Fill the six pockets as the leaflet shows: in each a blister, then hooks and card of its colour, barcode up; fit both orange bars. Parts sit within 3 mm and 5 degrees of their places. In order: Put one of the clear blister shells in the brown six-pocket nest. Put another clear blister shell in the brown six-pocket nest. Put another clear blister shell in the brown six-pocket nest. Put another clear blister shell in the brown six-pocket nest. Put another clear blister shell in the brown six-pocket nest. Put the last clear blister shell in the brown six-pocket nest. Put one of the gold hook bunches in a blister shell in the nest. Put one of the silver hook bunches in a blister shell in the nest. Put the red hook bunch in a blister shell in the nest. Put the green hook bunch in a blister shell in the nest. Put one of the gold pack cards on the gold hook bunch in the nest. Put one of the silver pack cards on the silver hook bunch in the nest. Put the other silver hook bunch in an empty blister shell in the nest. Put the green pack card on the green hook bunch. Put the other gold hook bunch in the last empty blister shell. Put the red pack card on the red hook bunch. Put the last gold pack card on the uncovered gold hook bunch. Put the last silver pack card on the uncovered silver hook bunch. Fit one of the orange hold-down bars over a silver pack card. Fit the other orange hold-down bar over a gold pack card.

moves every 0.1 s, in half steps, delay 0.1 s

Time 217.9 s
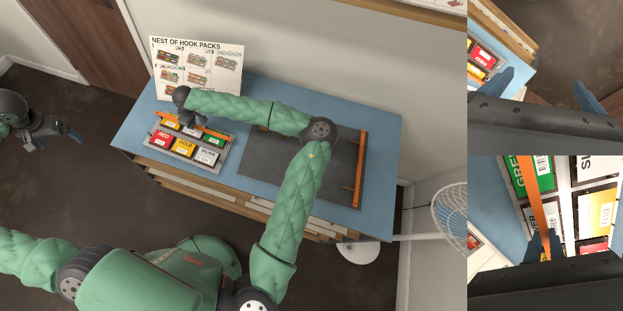C568 R456733382500600500462500407016e571659331 L357679334500600500401500483110e267680268

hold
R504500498500502500500
R504504498
R501506497500502500500
R501506497
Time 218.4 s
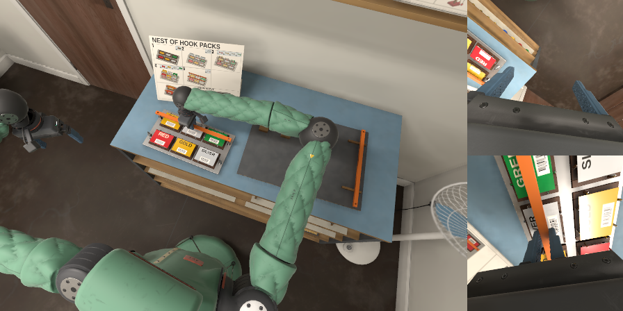C568 R456735382500600500461500408016e571660332 L357679334500600500401500483110e267680268

R501508497
R501508497
R501508497
R502510499
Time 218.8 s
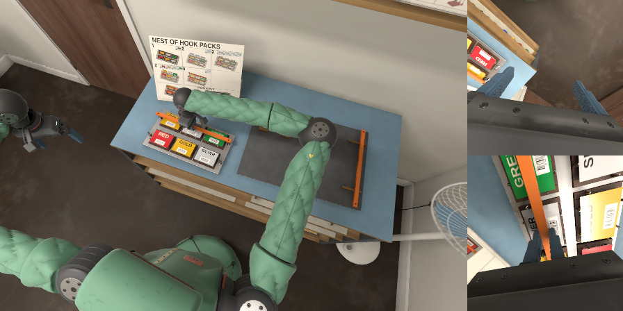C568 R456737382500600500461500408016e571661332 L357678334500600500401500483110e267680268

R502508499
R501508497
R501506497
R501504497500500500510
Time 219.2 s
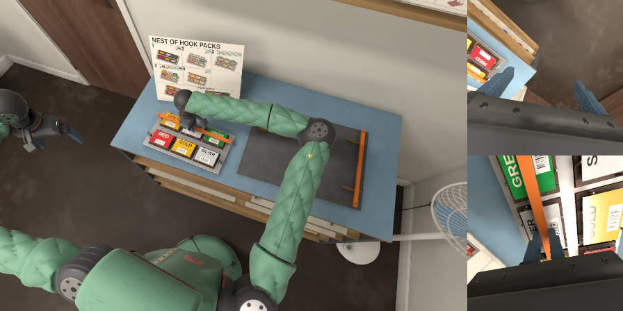C568 R456739382501600500461500408016e571663332 L357679334500600500401500483110e267680268

R501500497500500500508
hold
hold
hold
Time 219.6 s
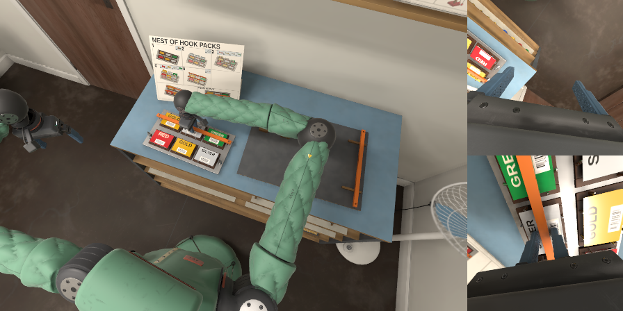C568 R456740382501600500461500408024e571663332 L357679334500600500401500483110e267680268

hold
R502482499e492494502
R502464499e493484499
R505434497500504500500e497472495
R509410495500508500500e502462490
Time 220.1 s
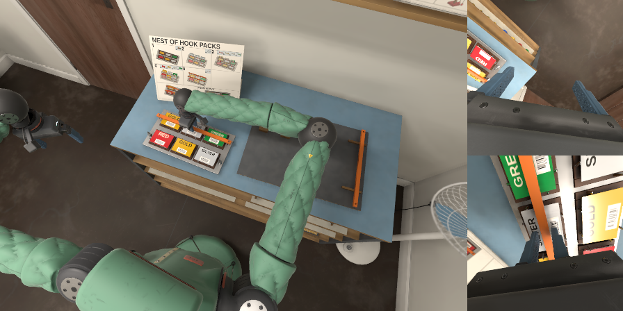C568 R456735382501600500461500408024e571659331 L357679334500600500401500483110e267680268

R520394495501514502500e509452482
R534394492500520500507
R554404488500522500500
R575420484500522500500
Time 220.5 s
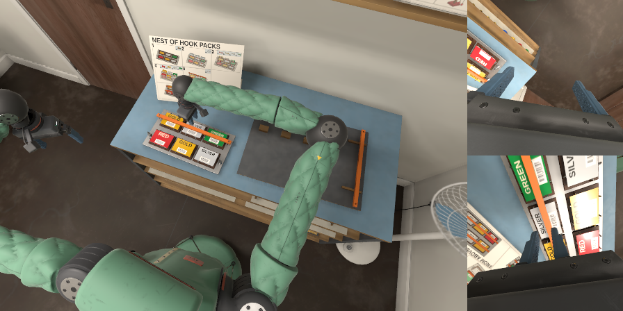C568 R460716382500600500452500412024e574650327 L357679334500600500401500483110e267680268

R594448482500524500500e564480454
R604472479500524500500e569490451
R612486477500524500500e576502446
R612494477500524500500e574512447
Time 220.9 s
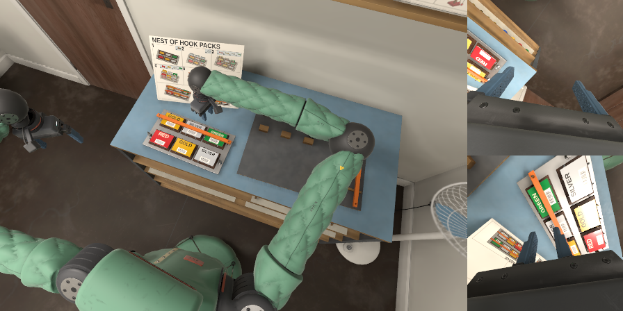C568 R479705378500600501438501422031e589645316 L357678334500600500401500483110e267680268

R611498480500524500500e570512444
R610498478499524498500e568512443
R612498477497524499500e566514440
R612498477498524501500e564516436
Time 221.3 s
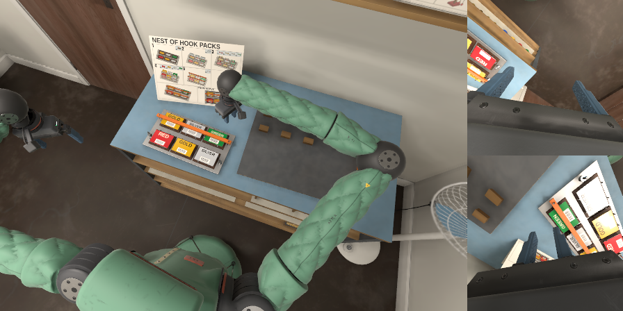C568 R506704374500600500423501436031e611647298 L357678334500600500401500483110e266680268

R612498477500522500500e561518435
R612498477500522500500e557520435
R610496478500524500500e551518436
R611498480499524498500e548520435
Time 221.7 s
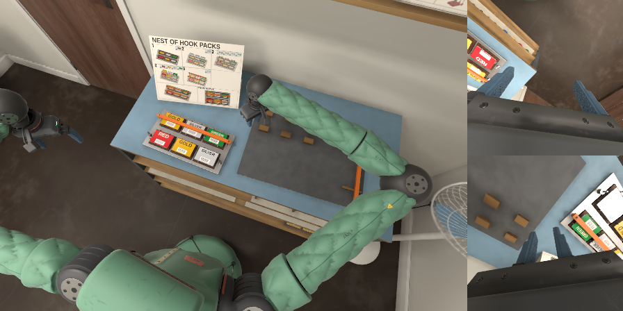C568 R530704370500600500413500450031e625650282 L357678334500600500401500483110e266680268

R613496479499524498500e545520434
R614498478500524500500e544524433
R610498478502524499500e539524435
R612498477500524500500e536524434
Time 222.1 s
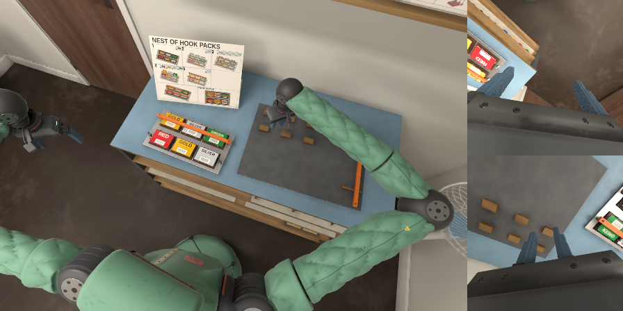C568 R553704366500600500406500466031e635655266 L357678334500600500401500483110e266680268

R612498477499524498500e532524439
R610498478499522498500e528522441
R612498477500522500500e525524443
R610496478500524500500e522524446
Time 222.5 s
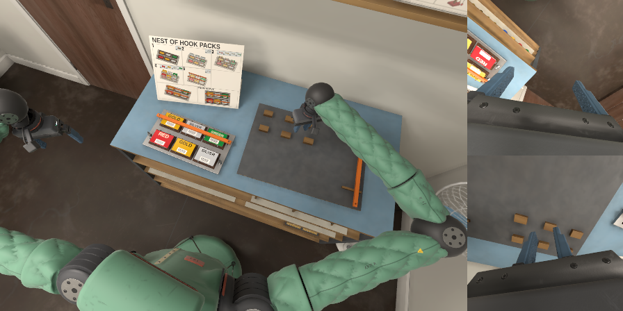C568 R577704361500600500401500483031e642660251 L357678334500600500401500483110e266680268

R614498478500524500500e520524447
R612498477501524497500e518524451
R612498477501524497500e514524457
R608498479500524500500e511518461
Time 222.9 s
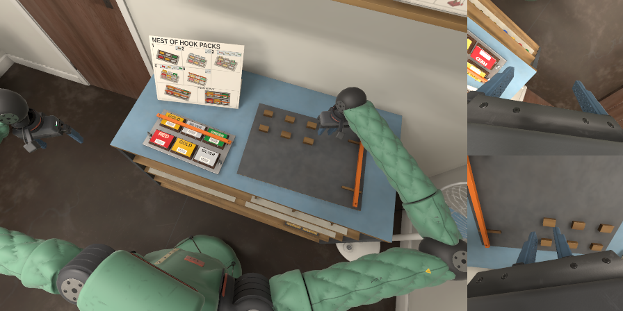C568 R598704358500600500400500499031e646664241 L357678334500600500401500483110e266680268

R613498479500524500500e510516461
R610496478500524500500e508516467
R607498477499524498500e506514472
R608502479499522498500
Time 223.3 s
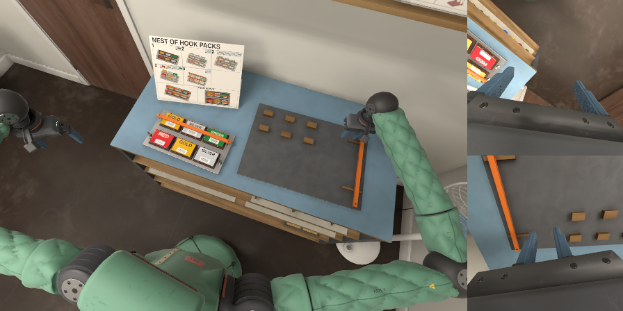C568 R625704353499600500402499519031e649669230 L357678334500600500401500483110e266680268

R604506479501518497500
R596512481502512499500
R567516486500506500500
R536516491
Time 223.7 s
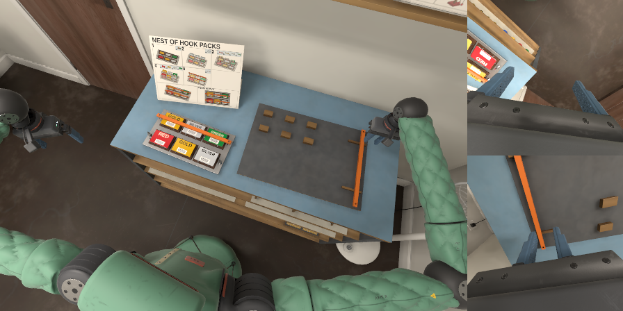C568 R644706350500600500404500529031e650672225 L357678334500600500401500483110e266680268

R513508495
R501500497501500497500
R497496499
hold
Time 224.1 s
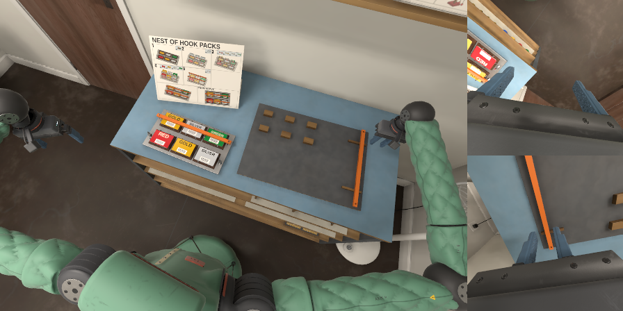C568 R650709349500600500405500530031e650674224 L357678334500600500401500483110e266680268

hold
hold
R496496500
hold
hold
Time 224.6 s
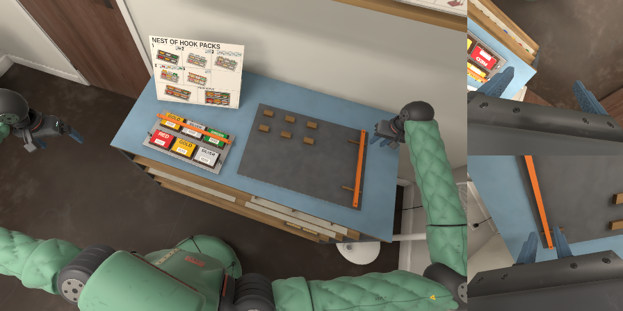C568 R649709349500600500405500530031e650674224 L357678334500600500401500483110e266680268

hold
R497508490
R495524482
R494548467
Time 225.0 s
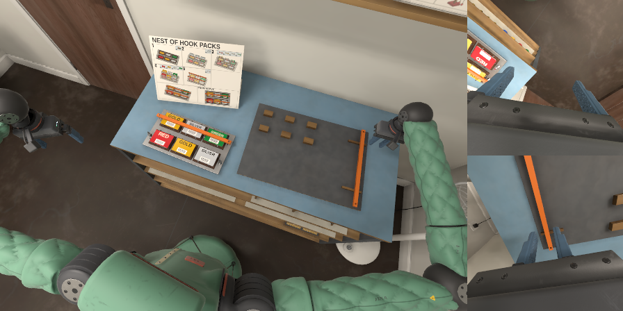C568 R649712348501600500405500530031e651675222 L357678334500600500401500483110e266680268

R493566456e504524464
R494578454e503522458
R493580459
R494574471
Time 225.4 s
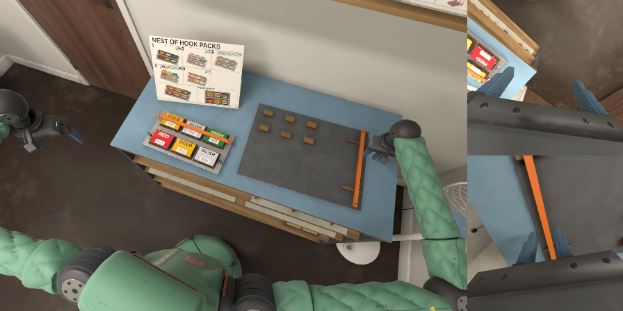C568 R648726340501600500405501530031e651679215 L357678334500600500401500483110e266680268

R495566482
R498554492
R500542496
R498530496
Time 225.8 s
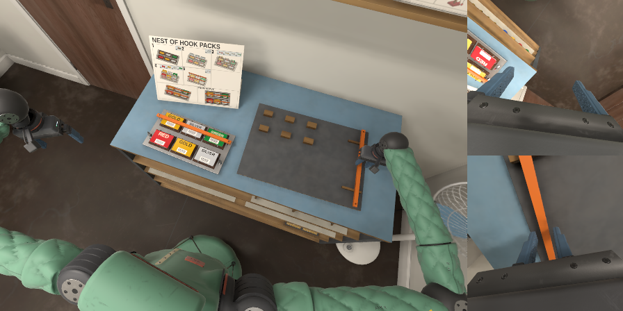C568 R647740337500600500405500530031e652683210 L357678334500600500401500483110e266680268

R496516497
R497506499
hold
hold
